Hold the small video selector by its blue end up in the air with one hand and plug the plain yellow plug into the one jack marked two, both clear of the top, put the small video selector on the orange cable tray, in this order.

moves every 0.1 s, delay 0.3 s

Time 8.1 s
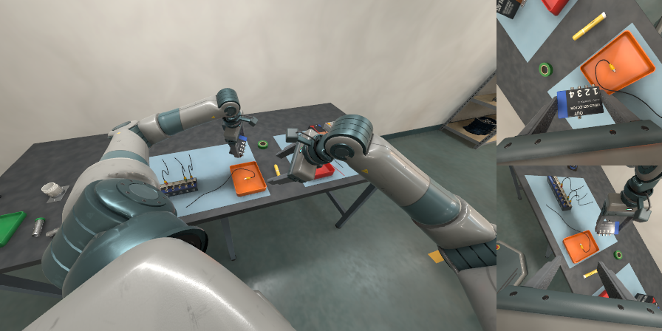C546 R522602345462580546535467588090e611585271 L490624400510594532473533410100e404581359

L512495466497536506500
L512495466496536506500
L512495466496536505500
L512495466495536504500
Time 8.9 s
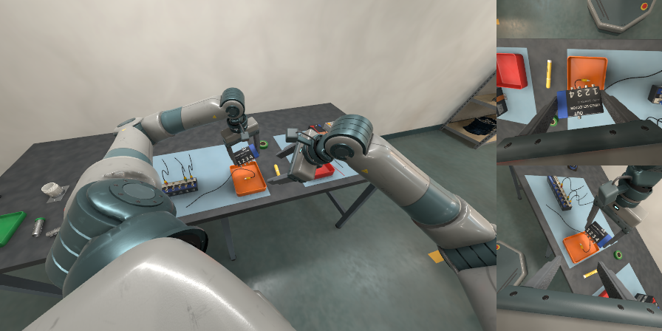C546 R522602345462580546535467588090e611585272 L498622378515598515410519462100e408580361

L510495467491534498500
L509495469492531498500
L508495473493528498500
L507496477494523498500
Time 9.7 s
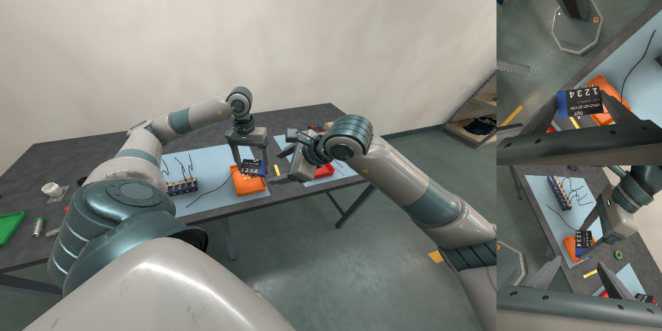C546 R522602345462580546535467588090e611585272 L505620358517598486408521534100e415584364

hold
hold
R500499498
hold
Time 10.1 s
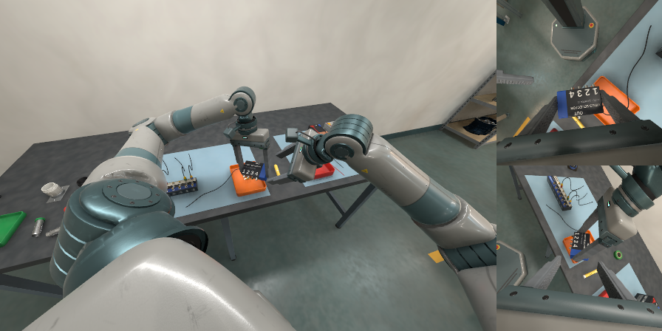C546 R522602345462580546535467588090e611585272 L506619355515597481413522543100e416582365

hold
R496507503500500500495
R492516508
R488524512
R487526514
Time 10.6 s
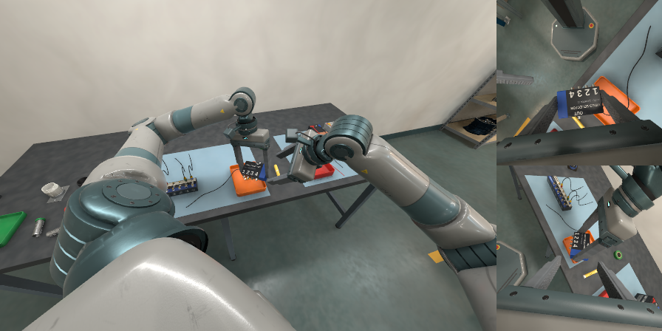C546 R522602345462580546535467588090e611585272 L506620355515597481413522543100e416582365

R488523513
R490520511
R493515507
R494511505
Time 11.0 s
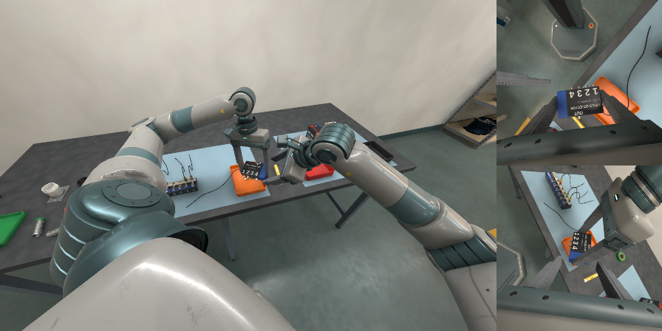C546 R518610349462581545535467588085e607589273 L506620355515597481413522543100e416582365

hold
hold
hold
R500499498500500500460
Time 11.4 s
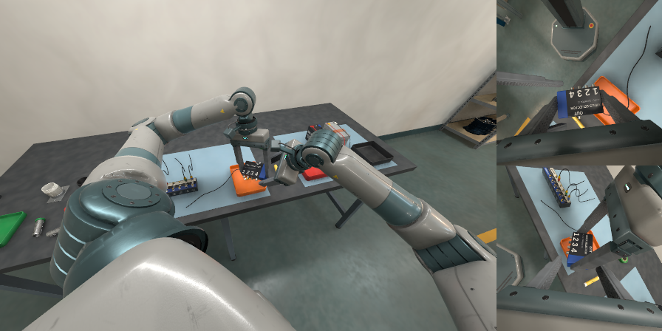C546 R515616352462581546535467588085e604592273 L506620355515597481413522543100e416582365

R500499498500500500460
R500499498500500500460
R500499498500500500460
R500499498500500500490
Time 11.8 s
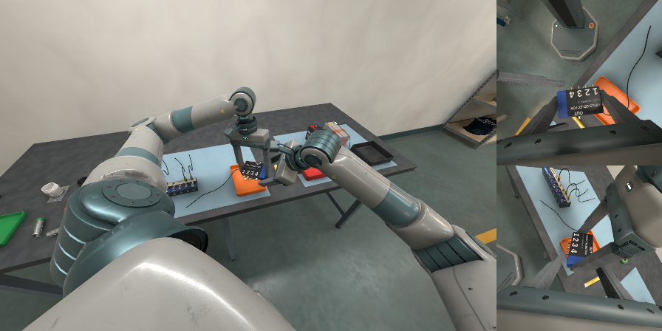C546 R515616353462581546535467588071e603592274 L506620355515597481413522543100e416582365

R500499498500500500490
R500499498500500500490
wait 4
L500498499501500500514
hold
hold
L501499498500499500500
L500492500
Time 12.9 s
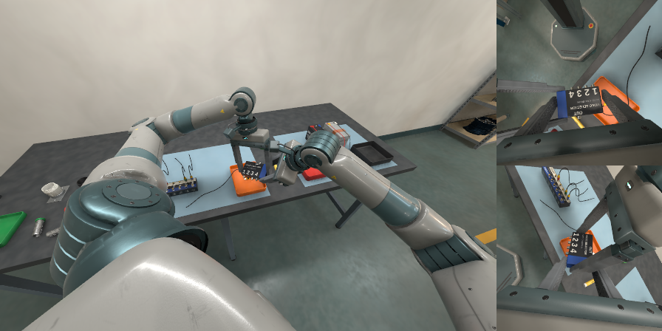C546 R515616353462581546536467587059e603592274 L506620355515597481413522544114e416582365

L497480502
L495467508500502500500e503483506
L494460516501507501500e503473509
R499500496499502501500 L494463523502512502500e507468511
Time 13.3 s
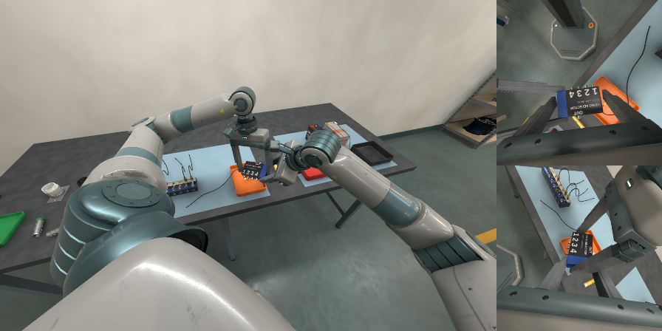C546 R515616353462581546535467588059e603592274 L506619355515597481413522543113e416582365

R499500492498505503500 L495474527503517503500e511468511
R497502487495508505500 L497487530504520504460e512474510
R496502483494511507500 L498496531505522504460e514476509
R495503480492514509500 L498505528505523505460e511482507
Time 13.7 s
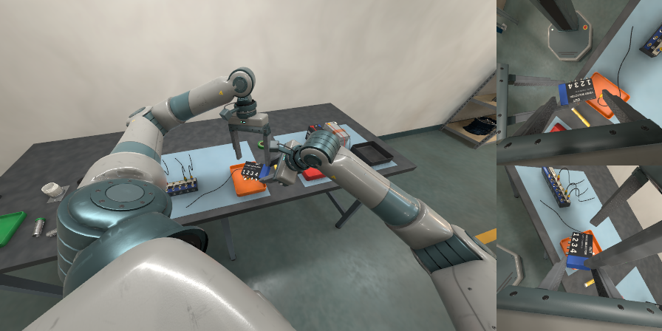C546 R515616352463581546536468587059e603592274 L504607361512597481417520552114e417574368

R495503478491516510500 L498512526506523504472e510487505
R494504477491516510500e493522492 L498525521506522504500e508492503
R493504476491516510500 L498541516506522504500e506502502
R493505476490516510500 L498553510505521504500e507511501
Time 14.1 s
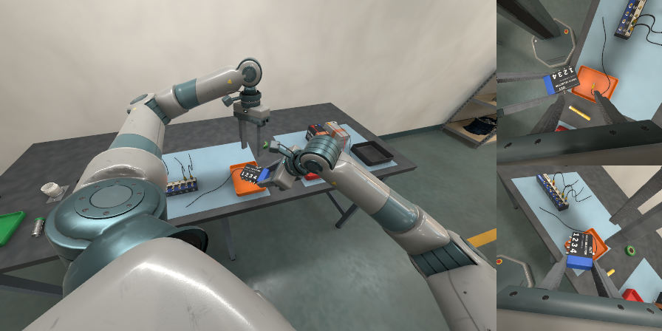C546 R513617347462581544550478584059e603596272 L503606371502599484432513572074e421565371

R493504477490516511500 L499559506505520504500
R494504478490515511500 L499557504504518503500
R494504479491514510500 L499551502504516503500
R495503481492512509500 L499541502503513502500
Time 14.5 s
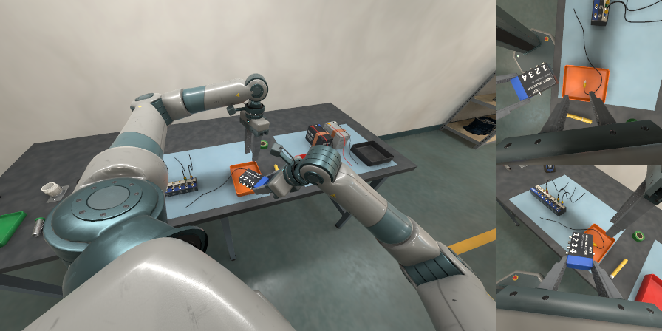C546 R511619339460581543567494574059e600603269 L502620377494599490453506588050e423565372

R495502483494511507500 L499532501503510502500
R496502486495508506500 L499521500502506501500
R497501490496506505500 L500512500
R498500493497504503500 L500505499501502500500
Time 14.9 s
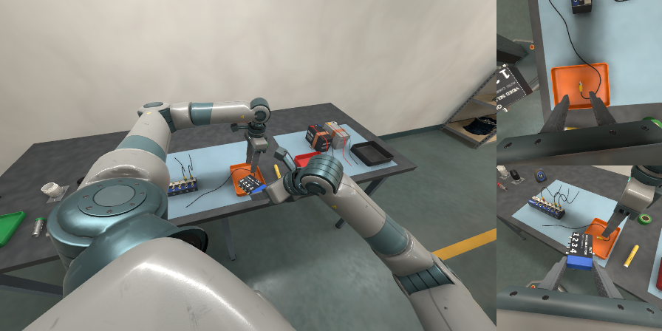C546 R509621333458581541578510561059e598610266 L502638379489599495470502595050e425571371

hold
hold
R500499498 L500498499500500500500
hold
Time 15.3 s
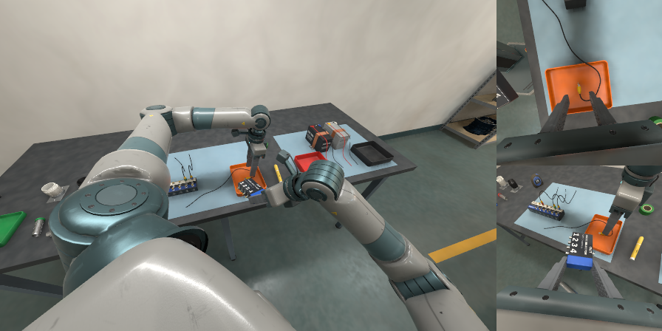C546 R508622330456581540582517555059e597613264 L502642379488599497474500597050e425574371

hold
hold
L499508498500500500482
L498518498
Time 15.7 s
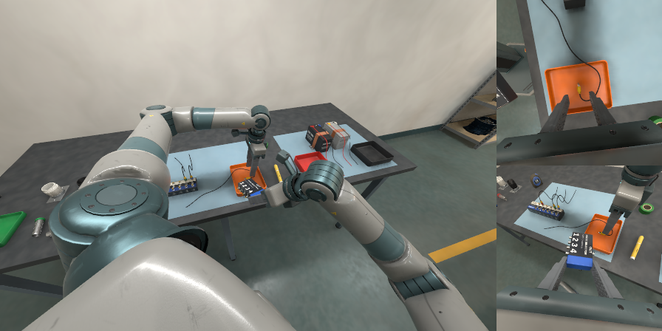C546 R508622330457581540582517555059e597613264 L502642379488599497474500597050e425574371

L497526497
L498527498
L498524498
L498521498
L498516498
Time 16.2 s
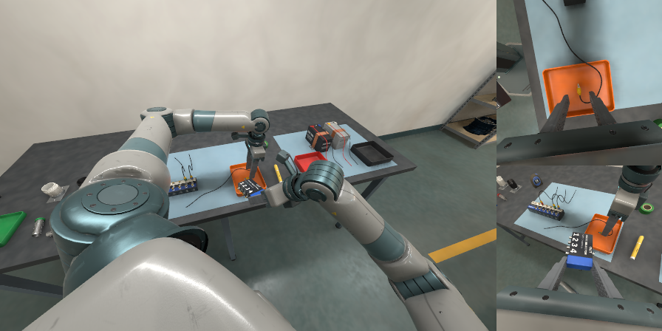C546 R508622330457581540582517555059e597613264 L501647379488599497474500597050e425575370

L499511498
L499506498
hold
hold
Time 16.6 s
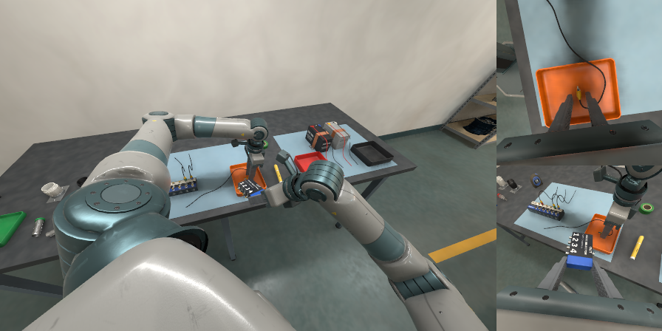C546 R508622330457581540582517555059e597613264 L501655379488599497474500597032e425578370

L500500499500501500468
L500497499
L499485499
L500469498500499500500
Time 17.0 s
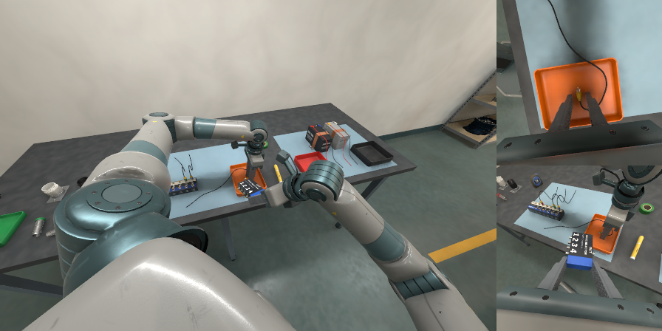C546 R508622330457581540582517555059e597613265 L501657379489599497474500597032e425579370

L499451498501495499500
L498444496502490498500
L495450495505481496500
L493464494506473494500
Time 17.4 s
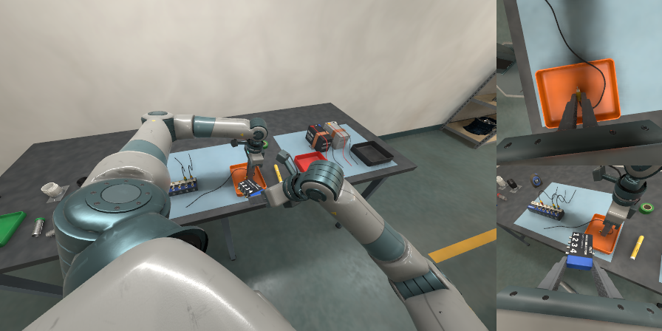C546 R508622330457581540582517555059e597613264 L500653379489599497475500597011e424577369

L491477494507468493500
L491484494507466492500
L491487493507465492500
L491488493507465492500
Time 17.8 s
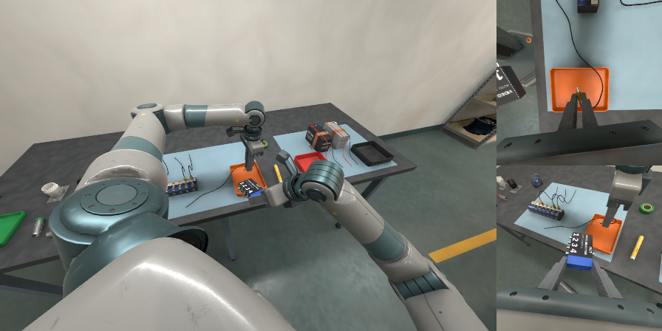C546 R508622330457581540582517555059e597613264 L499636378493600500457497590011e419571369

L491488493506465493500
L490489493504465493500
L490489492503464492500
L490490492502464492500
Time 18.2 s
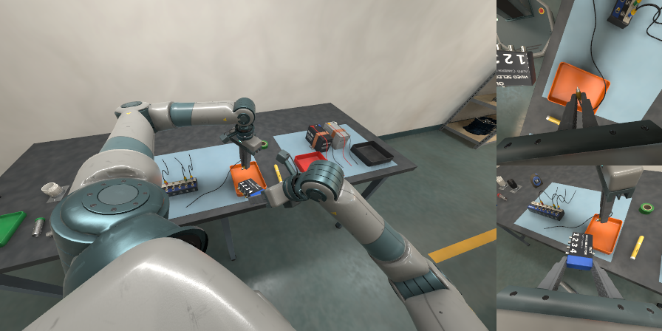C546 R508622330457581540582517555059e597613264 L496632376501600508424496565011e411568366

L489490492501464492500e482490491
L489490492500464493500e484491492
L489491492500464493500e487491493
L489492491499464493500
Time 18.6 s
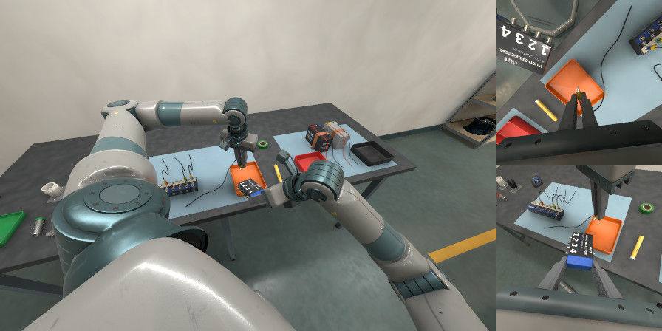C546 R508622330457581540582517555059e597613264 L493628374506599514404501528011e404566363

L489493491498464493500
L488493490496464494500
L488493490495464494500
L489493490495464494500
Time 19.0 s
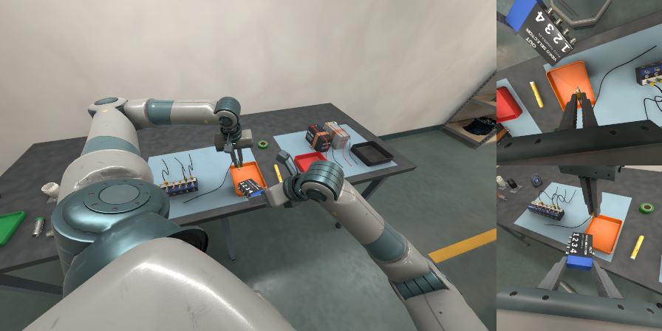C546 R508621330457581540582517555059e597613264 L489625372508598517402510486011e399563360

L489494490494464495500
R500499500 L489495490493464495500
R498499510 L489495490492464496500
R495499521 L489495489490465496500
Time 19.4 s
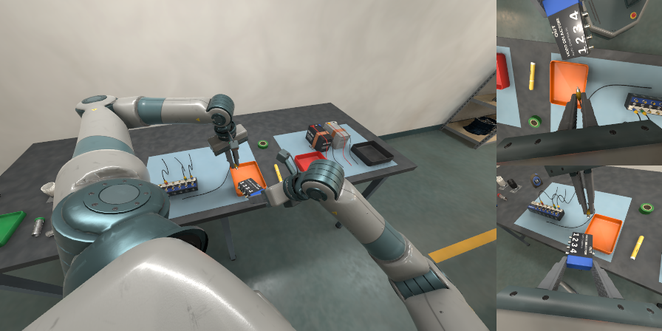C546 R508621330457581540582517555059e597613265 L485623369508598515418515445011e395560358

R492498534 L489496489489465497500
R491498541 L489497489489465497500
R491498544 L489497489488465498500
R492498543 L489497488487466499500
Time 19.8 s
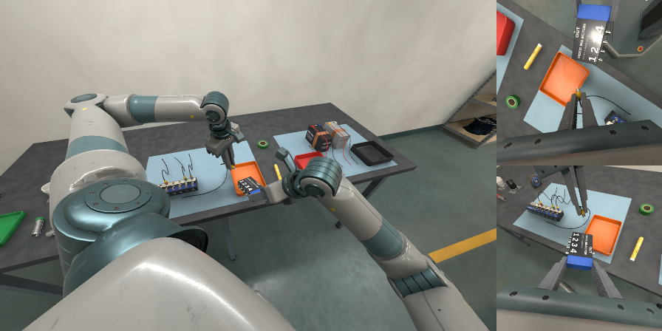C546 R508621333457581539582517555059e596612266 L481622366508599510449512415011e391558355

R493498539 L490497488485467500500
R493498533 L490497487484467501500
R495498525 L490498487482468502500
R496498517 L491498487482469502500
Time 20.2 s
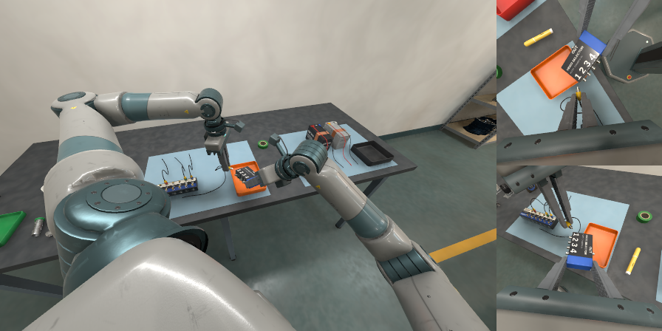C546 R505621348457581539582517555059e590608273 L477621362509600499488500401011e388556352

R498498509 L492498488482470502500
R499498504 L495498490483472502500
L502499496485476502500
L510501502489481502500
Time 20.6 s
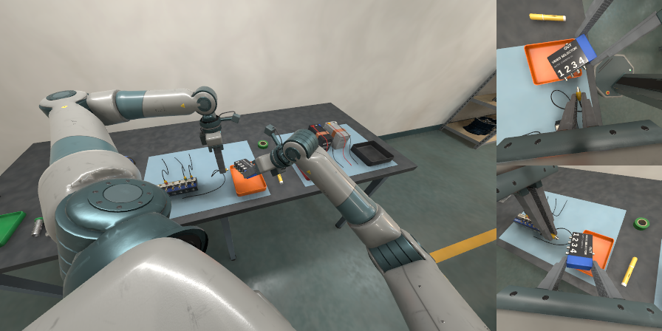C546 R503621358457581539582517555059e586604277 L474621359511598482526480406011e385554349

L515502506493489501500
L516503508
L512501506
L507500503501499500500
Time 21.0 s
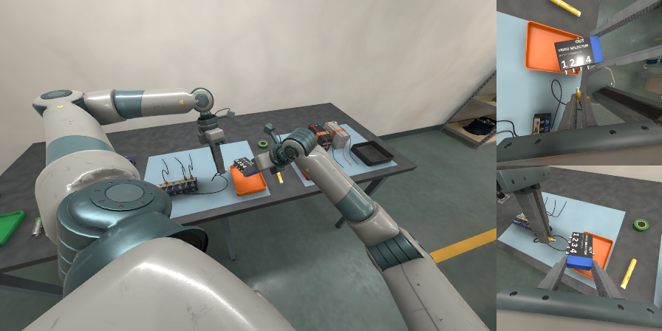C546 R503621359457581540582517555059e586604278 L474621357516593468553465423011e384554349

hold
hold
L500499499500500500500
hold
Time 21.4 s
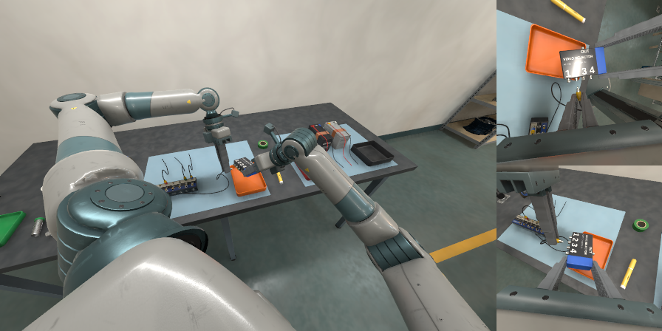C546 R503621359457581540582517555059e585604277 L478622360517593466556463426011e387556351

hold
hold
L503500500500501500500
L506500502500501499500
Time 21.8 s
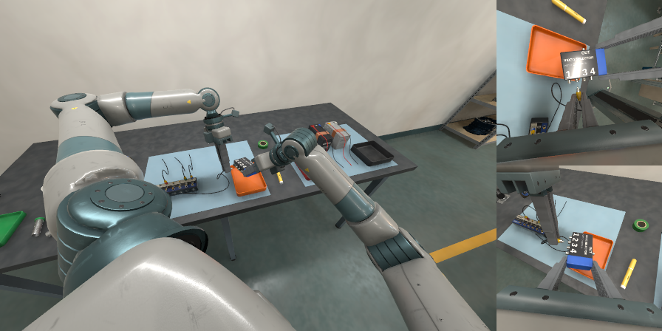C546 R503621359457581540582517555059e585604278 L478622360517593467557463426011e388557352

L508501504
L507500504
L506500503501501500500
L506500502501501499500e506500505
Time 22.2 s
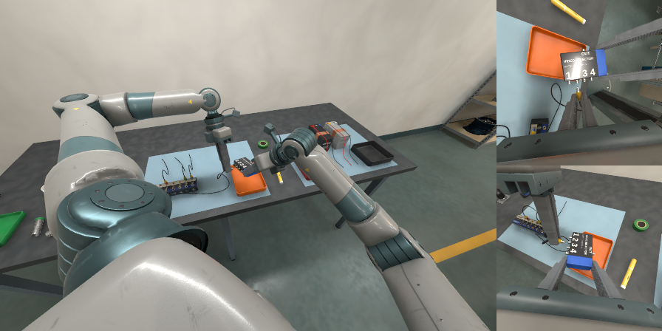C546 R503621359457581540582517555059e586604278 L479622360517593466556463426011e388557352

L506501503501501499500
L506501503501501498500
L506501503
L506501503502501499500
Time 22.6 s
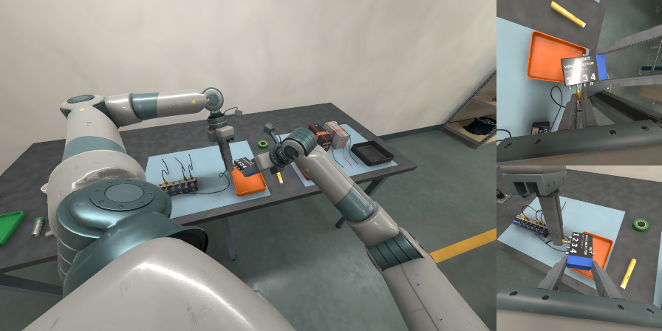C546 R503621359457581540582517554059e585604278 L481623362517593466555463425011e390558354

L506500504502501499500
L506500504502501498500
L507501504
L508501505502501497500
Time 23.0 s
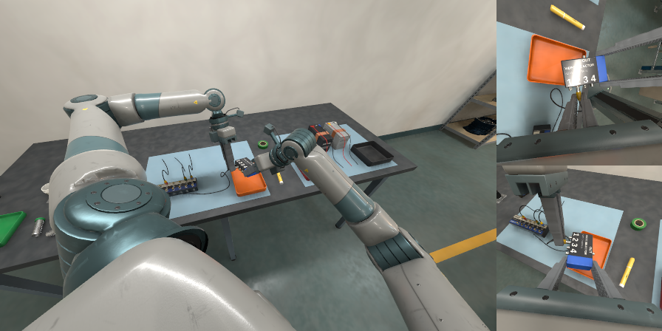C546 R504622360459581541583516553059e585604278 L483624363518592466554462425011e392559355

R494497495 L508501506
R493497495500496503500 L509501506502501497500
L509501506502501497500
L509501505
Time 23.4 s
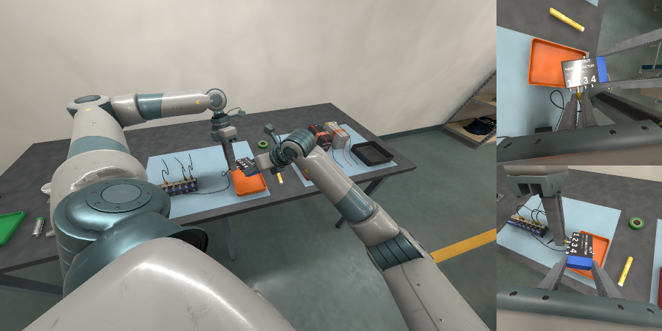C546 R504622360460582542584515551059e586604278 L484624364518593467552462423011e393560356

hold
R492496493
L501498498501497500500
L497496494500496501500
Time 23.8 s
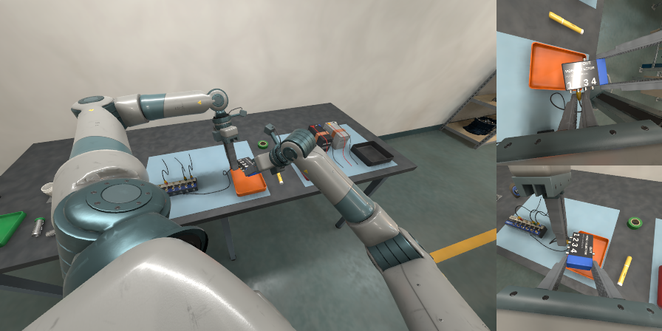C546 R505622360461582542585515550059e585604277 L486625366519592467550462422011e394560357

L493495492500495503500
R494497495 L492494490500495503500
L492495491499496503500
L494496492499497502500
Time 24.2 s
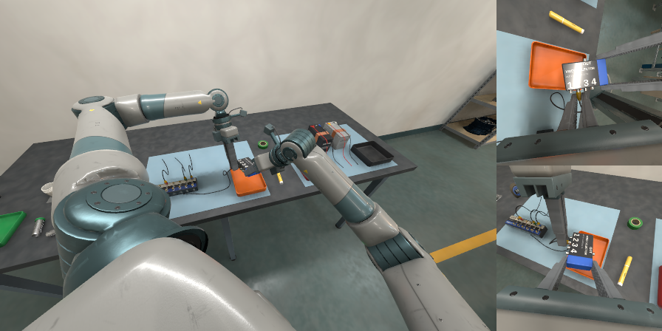C546 R504622360460582542585515551060e585604277 L485624365518592467551462423011e394560356

L496497494
L497498495499499501500
L498498496
hold
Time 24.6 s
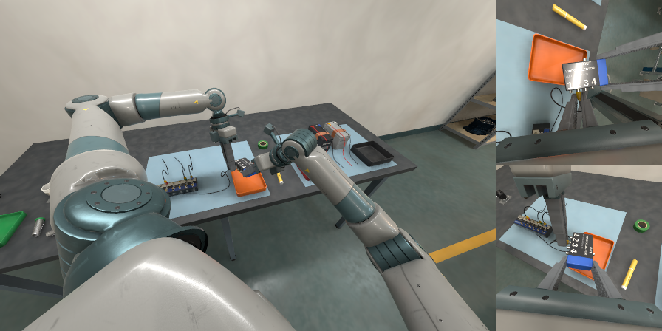C546 R502621359455580539581518555059e585604277 L483623363517593467556463426011e392559355

hold
L501499499500501500500
L503500501500502499521
hold
hold
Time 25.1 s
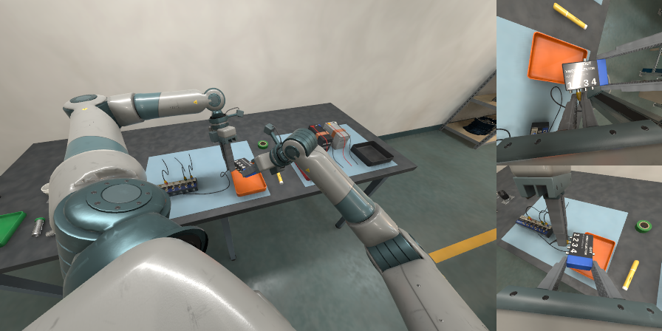C546 R502621359455580539581519556059e585604277 L482623362517593467557463427011e391559355

hold
L500496499
L497483504
R500499499 L493469509
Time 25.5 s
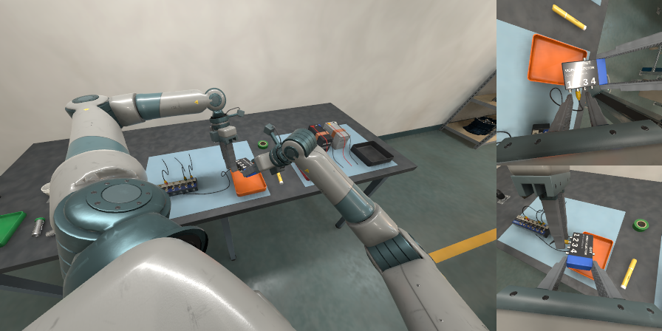C546 R503622359457581540582517554059e585604277 L483623363517593467556463426032e392559355

R500504503503503499500 L486463508
R500510507505506498500 L481467503
R500517511508510497500 L479477498
R500521514509512497500 L481486495
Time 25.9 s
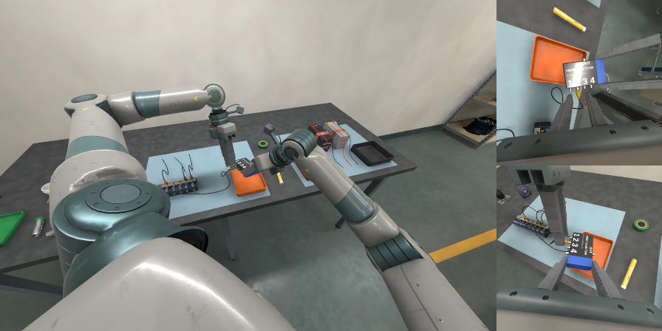C546 R503622359457581540582517554059e585604277 L482619365517593467556463426032e392558355

R501524518511514497500e485522491 L487493495
R501526519512514496500e484523490
R501529519512514496500e490517492
R500532516512513497500e493514492
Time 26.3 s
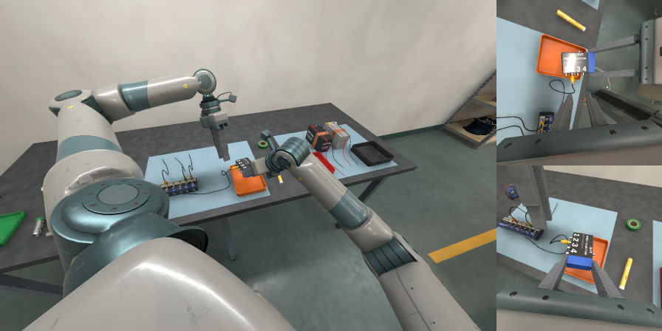C546 R503627363463579550588511547059e584608276 L476610366518593467556463426032e387554352

R500534511509509498500
R500534505
R501530501502502500500
R501525499
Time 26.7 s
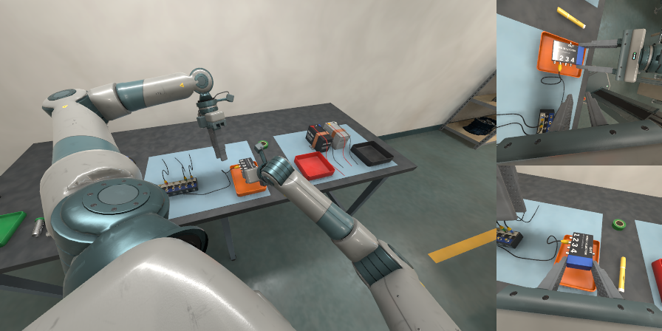C546 R503637370476573565594502533059e580614273 L474610365517593467556463426032e386554351

R501519499
R500515499
R500510498
R500506498
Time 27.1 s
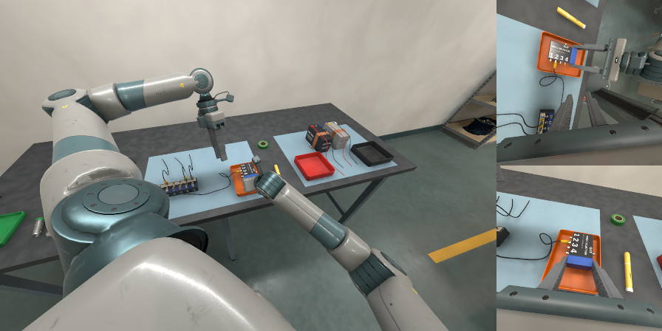C546 R503648372480570569596500529059e578619269 L474610365517593467556463426032e386554351

hold
hold
hold
R500498499501500500513
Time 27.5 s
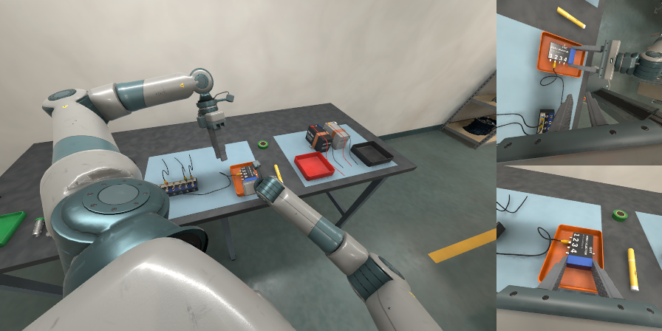C546 R503653372480570569596500528059e578621268 L474610365517593467556463426032e386554351

R500496498
R502491491
R505483483
R507474476
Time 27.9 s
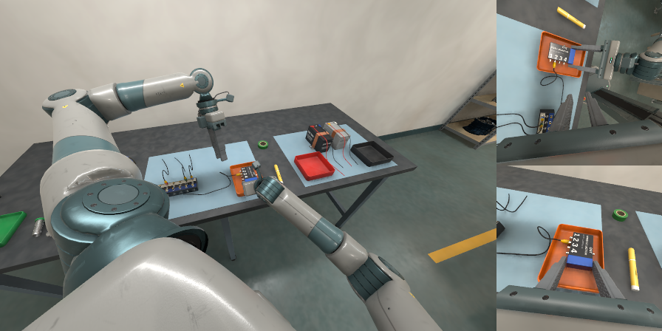C546 R503653372480570569596500528073e578621268 L474610365517593467556463426032e386554351

R509467472
R508460472
R508456473
R507457476
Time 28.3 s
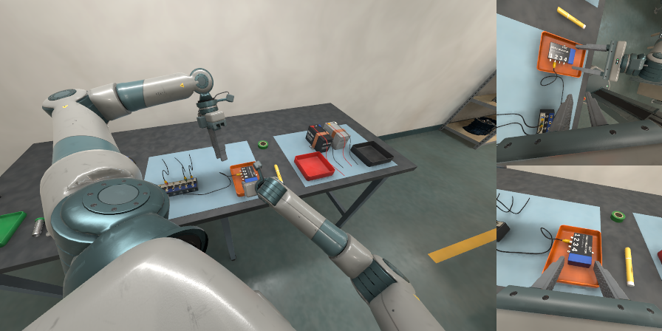C546 R504648367479569569596500528072e581622266 L474610365517593467556463426032e386554351

R506461479
R504467483
R503474486
R502483491
